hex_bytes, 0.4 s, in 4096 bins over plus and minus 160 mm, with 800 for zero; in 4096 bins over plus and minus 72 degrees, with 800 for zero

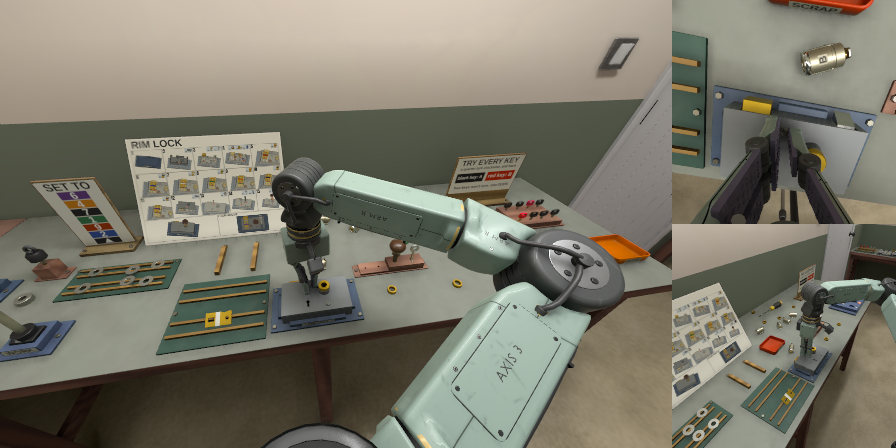R -60 435 349, -1 100 0, 94 0 33, 8. Base. Camera 490, 0 61 79, 100 0 0

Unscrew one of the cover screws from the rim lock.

8057BE7FD7F47FFD9EE2A800800800
